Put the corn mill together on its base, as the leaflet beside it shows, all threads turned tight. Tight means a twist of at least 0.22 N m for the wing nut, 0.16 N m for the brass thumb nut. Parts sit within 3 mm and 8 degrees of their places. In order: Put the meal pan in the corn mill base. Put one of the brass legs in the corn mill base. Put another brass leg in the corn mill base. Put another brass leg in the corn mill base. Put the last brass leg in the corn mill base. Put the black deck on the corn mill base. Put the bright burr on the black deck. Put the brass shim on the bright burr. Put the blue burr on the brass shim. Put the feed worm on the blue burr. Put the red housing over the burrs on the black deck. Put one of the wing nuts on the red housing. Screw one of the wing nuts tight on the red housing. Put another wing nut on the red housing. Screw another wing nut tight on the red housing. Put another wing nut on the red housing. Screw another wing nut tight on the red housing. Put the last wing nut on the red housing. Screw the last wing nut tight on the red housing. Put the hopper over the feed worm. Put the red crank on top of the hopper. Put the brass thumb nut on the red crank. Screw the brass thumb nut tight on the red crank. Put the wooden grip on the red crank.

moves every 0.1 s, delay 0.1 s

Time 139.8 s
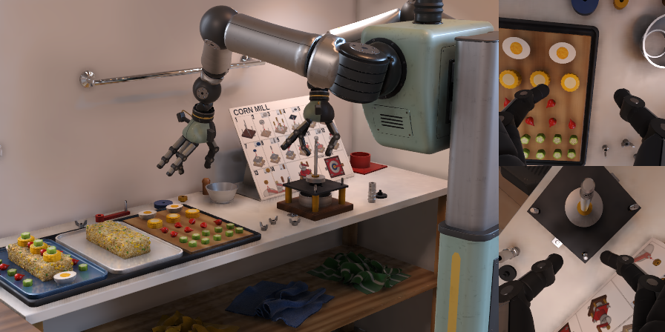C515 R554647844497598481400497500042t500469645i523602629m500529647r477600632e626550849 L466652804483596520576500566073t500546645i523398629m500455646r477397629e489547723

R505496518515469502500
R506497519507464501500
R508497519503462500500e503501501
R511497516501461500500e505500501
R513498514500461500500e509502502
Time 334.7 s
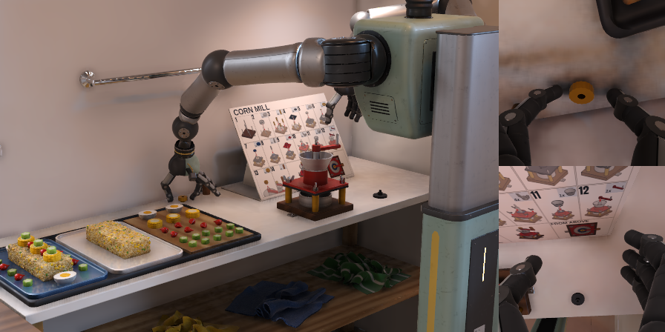C515 R577635902483597519576500565091t500445645i523554647m500554647r477554647e660545879 L453686844492597525404500470048t500537645i523398629m500471647r477398629e487577766

Lt500492498i500506505m500517496r500506505
L501499499t500488498i500506505m500519495r500507506
L501499499t500488498i500506505m500516496r500507505
Lt500489498i500506505m500513496r500506505
Lt500489498i500507505m500513496r500507505
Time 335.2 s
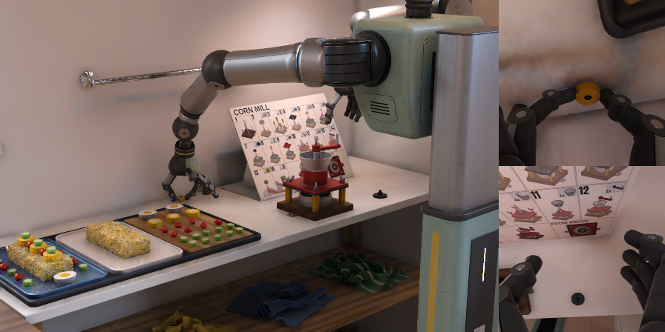C515 R577635902483597519576500565091t500445645i523554647m500554647r477554647e660545879 L454686844492597525404500470023t500528644i523404635m500487643r477405635e487577766

Lt500489498i500507504m500514495r500507504
Li500507504m500515495r500505503
Li500507504m500516494r500504502
Lt500489497i500507504m500517493r500505503
hold
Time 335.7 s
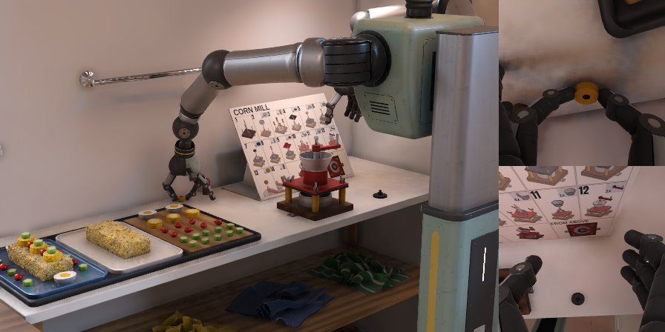C515 R577635902483597519576500565091t500445645i523554647m500554647r477554647e660545879 L454686845492597525404500470022t500526644i523414641m500486645r477413641e487577766

hold
Li500503501r500502501
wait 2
Li500502501r500501500
hold
Lr500502501
Lr500503501
hold
L501494498
L502479497
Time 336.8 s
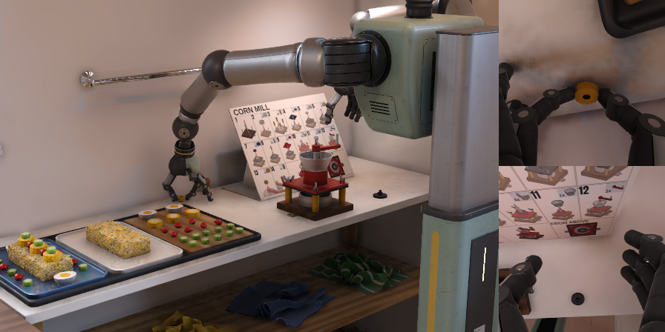C515 R577635902483597519576500565091t500445645i523554647m500554647r477554647e660545879 L454686844492597525404500470022t500526644i523421644m500487645r477422645e487577766

L507464494
L518459486500501500500e486466480
L528460478
L534464473500501500500
L537469472500501500500
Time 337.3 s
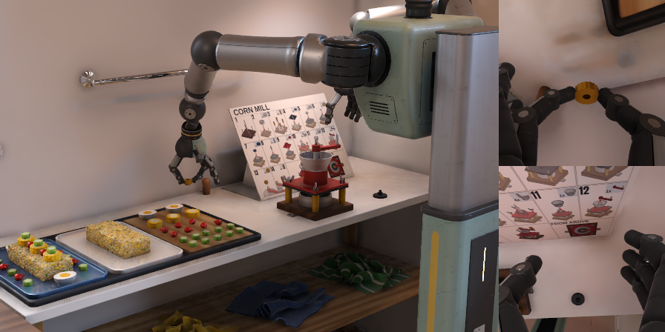C515 R577635902483597519576500565091t500445645i523554647m500554647r477554647e660545879 L461669839492596525404500471022t500526644i523422645m500487645r477423645e480562756

L539471471499502500500
L540472473
L541472475500502499500e498481482
L544472478500502499500
L546473482
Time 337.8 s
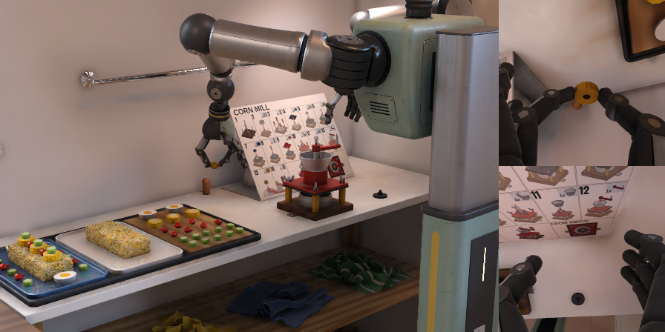C515 R577635902483597519576500565091t500445645i523554647m500554647r477554647e660545879 L482653825493596526403500474022t500526644i523422645m500487645r477423645e476551740

L548474486499502500500
L549476490
L550477495499502499500
L551478499499502499500e512482523
L552479503500502500500e516480529
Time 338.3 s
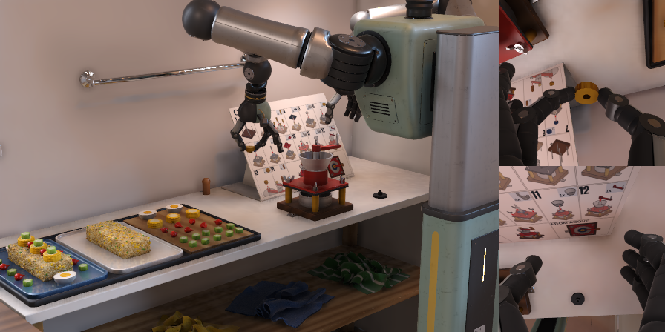C515 R577635902483597519576500565091t500445645i523554647m500554647r477554647e660545879 L508639819494597525403500477022t500526644i523422645m500487645r477423645e478543741

L552481505500502500500e519482533
L552482507t500490498m500518492e522484535
L552482508500501500500
L550485508500502500500
L547489507
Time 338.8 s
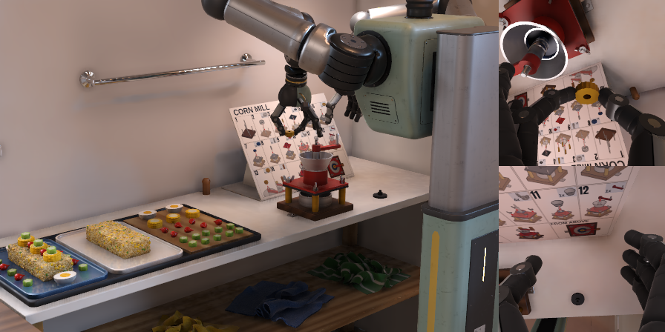C515 R577635902483597519576500565091t500445645i523554647m500554647r477554647e660545879 L536629823494596526402499480022t500527645i523422645m500487645r477423645e490532758

L537496506
L521504503
L508509500
L502507499
L501502499
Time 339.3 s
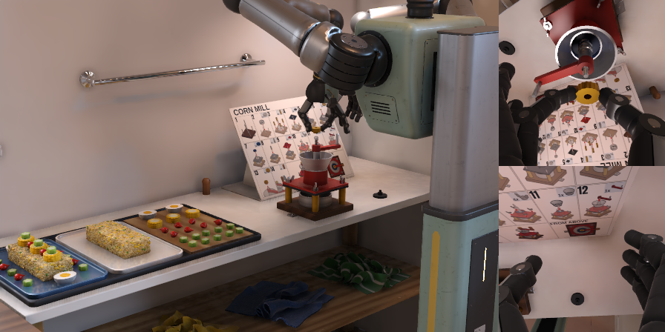C515 R577635902483597519576500565091t500445645i523554647m500554647r477554647e659545879 L553628826494597525402499481022t500527645i523422645m500488645r477423645e500531771

hold
hold
hold
hold
L499500498
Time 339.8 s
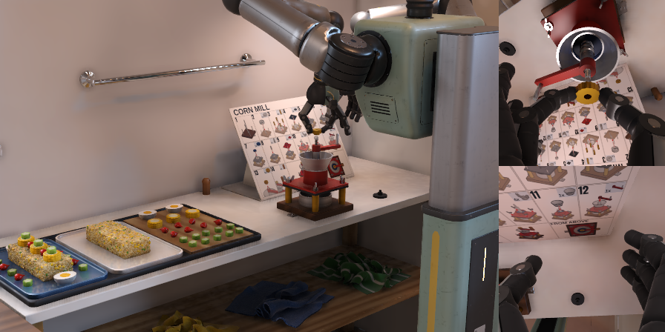C515 R577635902483597519576500565091t500445645i523554647m500554647r477554647e660545879 L554629826495597526402500481022t500527645i523422645m500488645r477423645e500531772

hold
L500504498499500501500
L500509499499500503500e508500509
L500510499500500503500
L500508499
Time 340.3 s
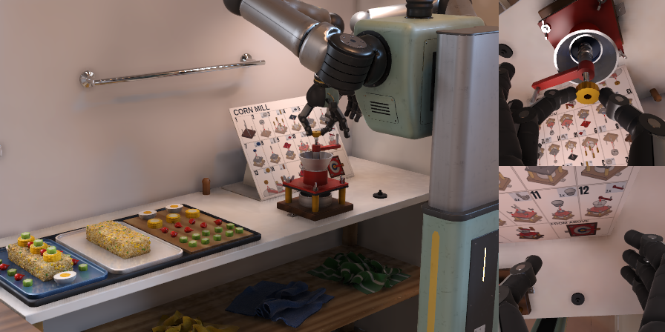C515 R577634902483597519576500565091t500445645i523554647m500554647r477554647e659545879 L553631826493597525402497481022t500527645i523422645m500488645r477423645e501532774

L499508498
L499507498
L500505498
hold
hold
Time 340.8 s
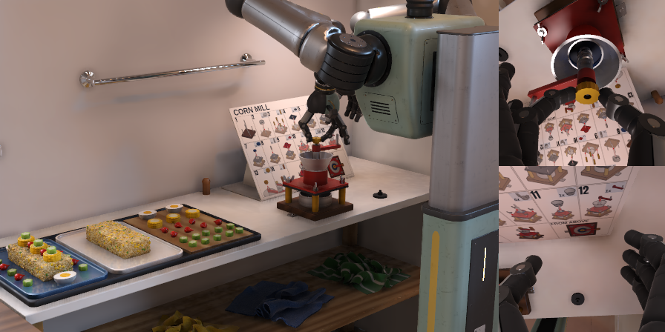C515 R577635902483597519576500565091t500445645i523554647m500554647r477554647e659545879 L553635826492596525402497481022t500527645i523422645m500488645r477423645e502534776

L496501501486500496500t500493498m500510496
L493500502474500492500t500499500m500502500
L488499500481500493500t500501500m500501500
L485500495493499497500t500502500m500501499
L490500481t500503500
